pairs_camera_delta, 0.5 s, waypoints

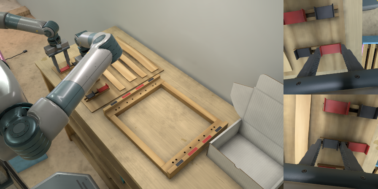R -276 -94 1497, 5 70 72, -78 48 -41, 56. L -464 -163 1577, 5 70 72, -77 48 -41, 59. Base. Camera 1033, -5 -70 -72

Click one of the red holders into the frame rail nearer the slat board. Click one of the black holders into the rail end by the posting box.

R: position x=-1 y=+1 z=-1 rotation rx=+0.4 ry=+0.0 rz=-0.1 grip=-22 | L: position x=+0 y=+0 z=+0 rotation rx=-0.1 ry=+0.0 rz=+0.0 grip=-10 | base forward=+0 left=+0 turn_left=+0.0
